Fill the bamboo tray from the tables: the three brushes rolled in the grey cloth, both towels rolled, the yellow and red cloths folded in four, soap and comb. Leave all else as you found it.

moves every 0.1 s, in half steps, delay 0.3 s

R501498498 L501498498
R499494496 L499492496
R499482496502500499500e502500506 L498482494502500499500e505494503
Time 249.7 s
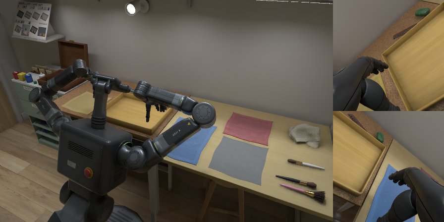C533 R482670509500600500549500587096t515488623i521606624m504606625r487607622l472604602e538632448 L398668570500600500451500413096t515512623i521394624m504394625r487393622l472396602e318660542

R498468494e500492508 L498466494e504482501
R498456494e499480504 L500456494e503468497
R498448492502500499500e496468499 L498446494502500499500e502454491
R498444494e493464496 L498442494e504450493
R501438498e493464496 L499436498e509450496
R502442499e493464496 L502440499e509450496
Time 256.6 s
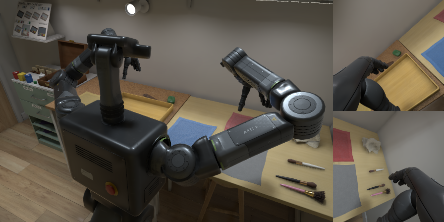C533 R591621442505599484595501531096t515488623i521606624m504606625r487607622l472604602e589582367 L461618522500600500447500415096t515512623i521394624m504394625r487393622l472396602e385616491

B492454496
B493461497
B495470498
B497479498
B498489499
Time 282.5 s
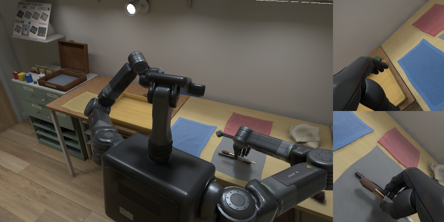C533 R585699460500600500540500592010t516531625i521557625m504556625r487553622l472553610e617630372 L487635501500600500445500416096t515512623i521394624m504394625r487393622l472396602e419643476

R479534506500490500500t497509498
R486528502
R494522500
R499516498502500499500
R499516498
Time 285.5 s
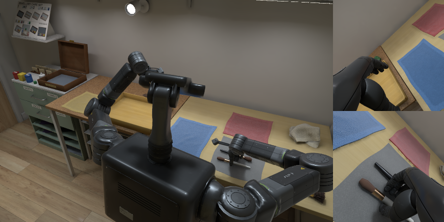C533 R581710461500600500533500594029t515524624i521568625m504568625r487567621l472570610e615637375 L487635501500600500445500416096t515512623i521394624m504394625r487393622l472396602e419643476

hold
hold
hold
hold
R501478496e502482499
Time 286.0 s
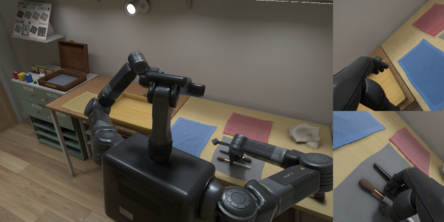C533 R581710461500600500533500594028t515525624i521568625m504568625r487569622l472571610e615637375 L487635501500600500445500416096t515512623i521394624m504394625r487393622l472396602e419643476

R503460495e503470495
R505446497
R505450495
R503468495
hold
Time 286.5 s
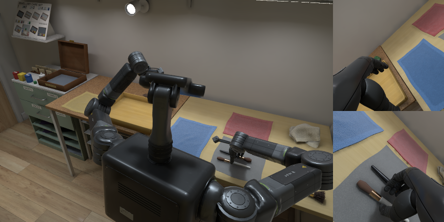C533 R581704461500600500533500594028t515525624i521568625m504568625r487569622l472571610e616633374 L487635501500600500445500416096t515512623i521394624m504394625r487393622l472396602e419643476

hold
hold
hold
R531492475500502500500t500496500i500504500m500504500r500504500l500504500
R563488455500504500500
R584484441500506500500e531488420
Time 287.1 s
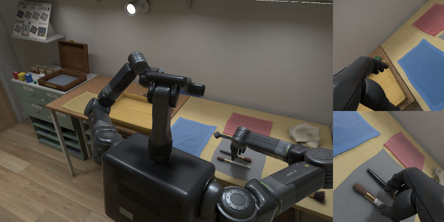C533 R581700461500600500533500594028t515525624i521568625m504568625r487569622l472571610e616631373 L487636501500600500445500416096t515512623i521394624m504394625r487393622l472396602e419643476

R584486441500506500500e525488421
R582484442500506500500e522490416
R580484442500506500500e515494422
R580486442500506500500e511496423
R580488442500508500500e509498421
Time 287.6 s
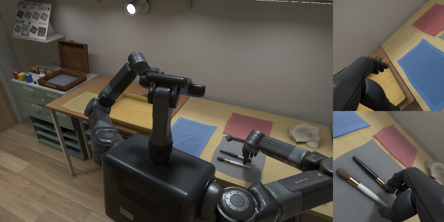C533 R597697450500600500537500593036t515521624i521572625m504572625r487573622l472575610e622629355 L487636501500600500445500416096t515512623i521394624m504394625r487393622l472396602e419643477

R577494447500506500500
R572504450500506500500
R570510453500506500500
R571512455
R571512455500504500500
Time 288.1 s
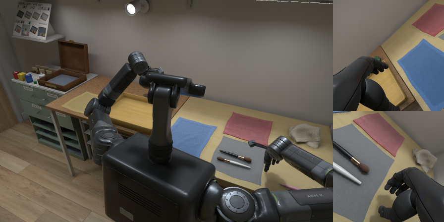C533 R616695436500600500542500591036t515521624i521572625m504572625r487573622l472575610e623629337 L487635501500600500445500416096t515512623i521394624m504394625r487393622l472396602e419643477

R569510453500506500500e495502458
R569508453499506498500
R570508453499506498500
R569512453
R565510456500504500500
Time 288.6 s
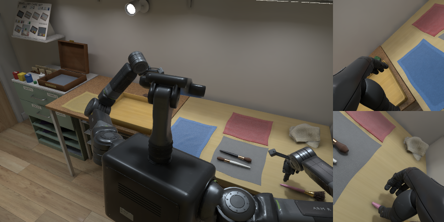C533 R632698426500600500545500589036t515521624i521572625m504572625r487573622l472575610e622631327 L488635501500600500445500416096t515512623i521394624m504394625r487393622l472396602e419643477

R542506471500504500500
R517500487
hold
hold
hold
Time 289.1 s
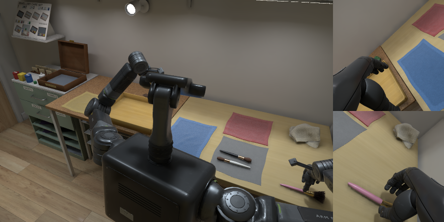C533 R648701415500600500549500587036t515521624i521572625m504572625r487573622l472575610e621632319 L488635500500600500445500416096t515512623i521394624m504394625r487393622l472396602e419643477

hold
hold
R494496502
hold
hold
hold
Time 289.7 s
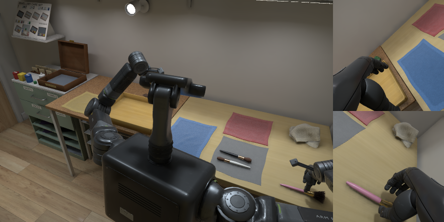C533 R648701415500600500549500587036t515521624i521572625m504572625r487573622l472575610e621632319 L488635501500600500445500416096t515512623i521394624m504394625r487393622l472396602e419643477

R498510501
R498522501
R496530501
R496528501
R498522501
R499518498
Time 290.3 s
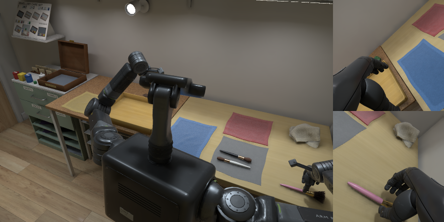C533 R648704415500600500549500587036t515521624i521572625m504572625r487573622l472575610e621633320 L488635501500600500445500416096t515512623i521394624m504394625r487393622l472396602e419643477

R499512498
R498512499
hold
hold
hold
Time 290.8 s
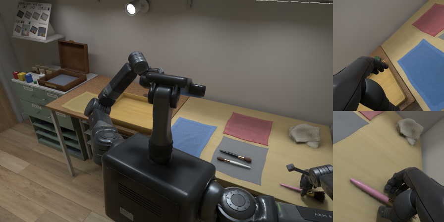C533 R647709416500600500549500587036t515521624i521572625m504572625r487573622l472575610e622634321 L488635501500600500445500416096t515512623i521394624m504394625r487393622l472396602e419643477

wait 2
Rt500506500i500495500m500495500r500495500l500496500
hold
Rt500506500i500495500m500495500r500495500
Rt500505500i500495500m500494500r500495500l500495500
Rt500505500i500495500m500495500r500495500l500495500
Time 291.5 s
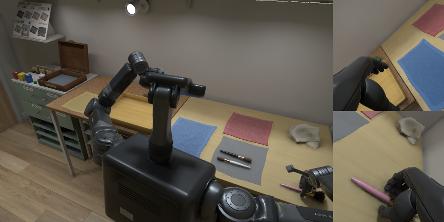C533 R647710416500600500549500587031t515523625i521570625m504570626r487571622l472573610e622634322 L488635501500600500445500416096t515512623i521394624m504394625r487393622l472396602e419643477

Rt500504500i500495500m500494500r500495500l500494500
Rt500504500i500495500m500494500r500495500l500494499
Rt500504500i500495500m500494500r500495500l500493499
Rt500505500i500494500m500494500r500495500l500494500
Rt499500500i500494500m500499500r500495500l500495500
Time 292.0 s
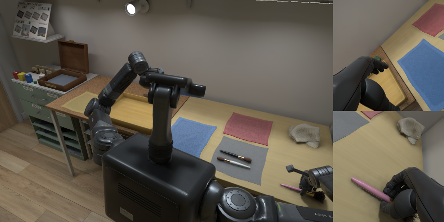C533 R647710416500600500549500587015t515531625i521562626m504561626r487562622l472564610e622634322 L488635501500600500445500416096t515512623i521394624m504394625r487393622l472396602e419643477

Rt500503499i500498499m500499499r500493500l501494500
Rt500509497i499498498m500498498r500499500
Rt501513496i499497498r500498499
Rl500499500
Rt500510497i500494498m501497499
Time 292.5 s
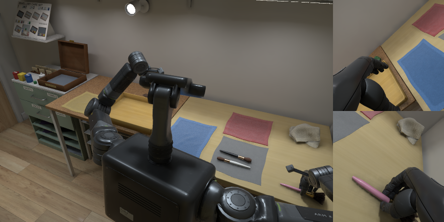C533 R647710416500600500549500587011t515531625i521558626m504557625r487556622l472556609e622634322 L488635501500600500445500416096t515512623i521394624m504394625r487393622l472396602e419643477

Rt500509498
hold
hold
R499492498
R499488498
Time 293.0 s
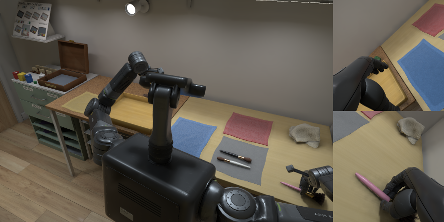C533 R647710416500600500549500587010t516533624i521559625m504557625r487557622l473554609e622634322 L488635501500600500445500416096t515512623i521394624m504394625r487393622l472396602e419643477

R499484498e500490500
R498484499
R498482501
R496482501
R487472507t499509497r501499500
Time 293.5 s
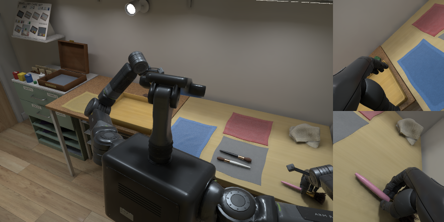C533 R647708416500600500549500587010t516533625i521559625m505557625r487557622l473554609e621633321 L488635501500600500445500416096t515512623i521394624m504394625r487393622l472396602e419643477

R475464515
R468460521
R469460523
R469460525
R465462526
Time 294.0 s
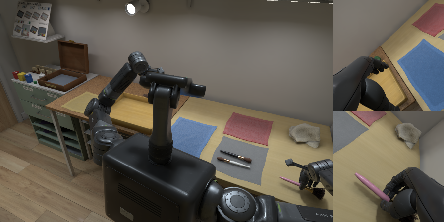C533 R644701418500600500549500587010t516533624i521559625m505557625r488557622l473554609e622632322 L488635501500600500445500416096t515512623i521394624m504394625r487393622l472396602e419643477

R450476538500496500500
R433488551500494500500e506490548
R421498562500492500500e506488564
R419500562500494500500e504492571
R421500562500494500500e502494570
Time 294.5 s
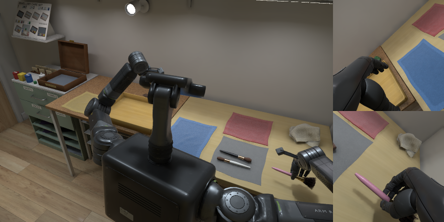C533 R635695425500600500548500588010t516533624i521559625m505557625r488557622l473554609e622630325 L488635500500600500445500416096t515512623i521394624m504394625r487393622l472396602e419643477

R420500560500494500500e498496573
R421500562500492500500e494496580
R419500562500492500500e491498579
R421500562500494500500e486498582
R420500560502494499500e482500581
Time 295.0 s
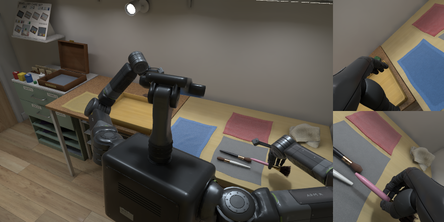C533 R616695441500600500543500590010t516533624i521559625m505557625r488557622l473554609e623628342 L488635501500600500445500416096t515512623i521394624m504394625r487393622l472396602e419643477

R422500559502494499500t498509497i500495499r500498499e479500578
R426500556500494500500e475504579
R450498538500496500500e481502554
hold
hold
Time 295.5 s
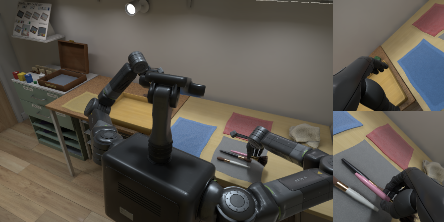C533 R597696457500600500538500593010t516533624i521559625m505557625r488557622l473554609e620628362 L487635501500600500445500416096t515512623i521394624m504394625r487393622l472396602e419643476

R501498496
hold
R498508501
R497524505
R496538507501498502500
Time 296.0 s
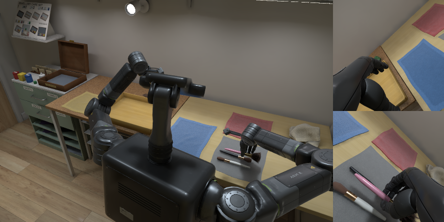C533 R592696461500600500537500593010t515533624i521559626m505557625r487557622l473554609e618628369 L487635501500600500445500416096t515512623i521394624m504394625r487393622l472396602e419643477

R496542507
R497536505
R499528502502500499500
R500520500
R499518498
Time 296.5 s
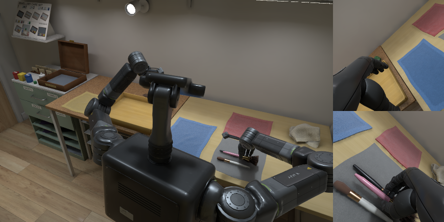C533 R591703463499600500536500593010t515533624i521559626m505557625r487557622l473554609e617632371 L487635501500600500445500416096t515512623i521394624m504394625r487393622l472396602e419643477

R499514498
hold
Rt499509498m499499500r500502501
L501498498
hold
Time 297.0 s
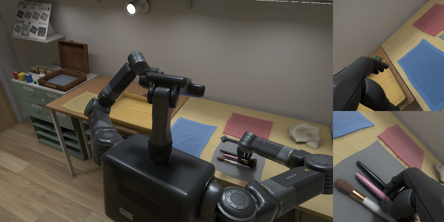C533 R591708463500600501536499593010t515533624i521558626m505556625r488556622l473554609e617636372 L487635501500600500445500416096t515512623i521394624m504394625r487393622l472396602e419643477

Rt499510497r500499499
hold
hold
hold
Rt499507498i500497499
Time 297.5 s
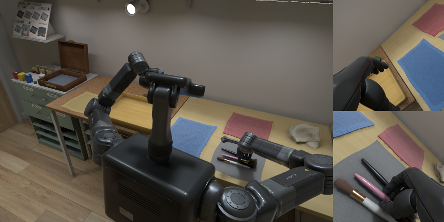C533 R591708463500600501536499593010t515533624i521559626m503557625r488557621l473554609e617636372 L487635501500600500445500416096t515512623i521394624m504394625r487393622l472396602e419643477

Rt500502500i500499500m500499500r500499500
Rt500499500i500501500m500501500r500501500
Rt500499500i500501500m500502500r500502500l500502500
Rt500498500i500502500m500503500r500503500l500503500
Rt500498500i500503500m500503500r500503500l500504500
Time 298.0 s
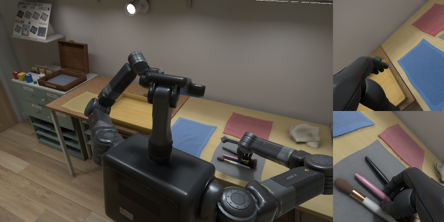C533 R591708463500600501536500593011t515532625i521559626m503557625r487556621l473554609e617636372 L487635501500600500445500416096t515512623i521394624m504394625r487393622l472396602e419643477

Rt500495500i500506500m500508500r500507500l500507500
Rt500496500m500508500r500507500l499511500
Rt500498500r500506500l499510500
Rm500502500l500507500
hold
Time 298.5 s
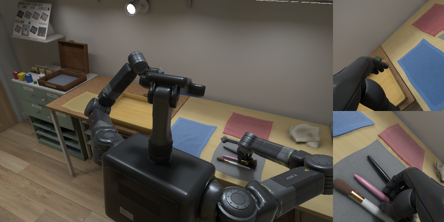C533 R591709463500600500536500593020t515528625i521564626m503563625r487562621l473560609e617636372 L487635501500600500445500416096t515512623i521394624m504394625r487393622l472396602e419643477

hold
hold
hold
Rm501500500
hold
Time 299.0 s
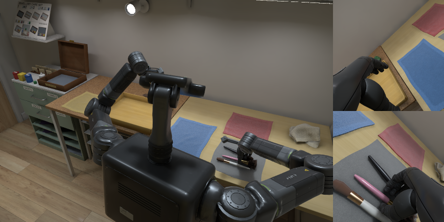C533 R591709463500600500536500593024t515527625i521566626m503567625r487567621l472569609e617636372 L487635501500600500445500416096t515512623i521394624m504394625r487393622l472396602e419643477

R501498496
hold
hold
hold
hold
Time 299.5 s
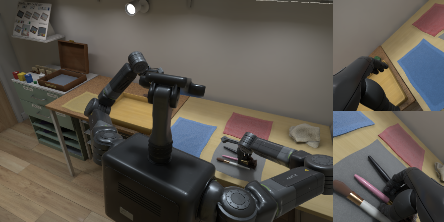C533 R591709463500600500536500593024t515527625i521566626m504567625r487567621l472569609e617636372 L487635501500600500445500416096t515512623i521394624m504394625r487393622l472396602e419643477

R501486498e499486502
R501472498
R499462498
R499462498
R502462499
R502466499
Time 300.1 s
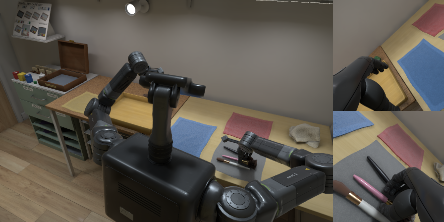C533 R592706463500600500536500593024t515527625i521566626m504567625r487567621l472569609e617633371 L487635501500600500445500416096t515512623i521394624m504394625r487393622l472396602e419643477

R499478498
R499488498
hold
hold
hold
